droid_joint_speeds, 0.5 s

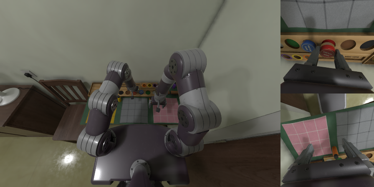R joints -13 19 29 122 0 9 14, 326 -127 152, 0 0 -100, 0 100 0, 94. L joints -16 58 12 93 25 -5 -21, 536 58 59, 37 -7 -93, 20 98 1, 48. Torso joints 784. Base. Head 0 58. Camera 12 0 845, 53 0 -85, 0 -100 0

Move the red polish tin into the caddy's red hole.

[0.00, 0.00, 0.00, 0.00, 0.00, 0.00, 0.00, 0.00, 0.01, -0.01, 0.01, -0.01, -0.02, 0.00, 0.01, 0.53, 0.000, 0.000, 0.000, 0.000, 0.00, 0.00]
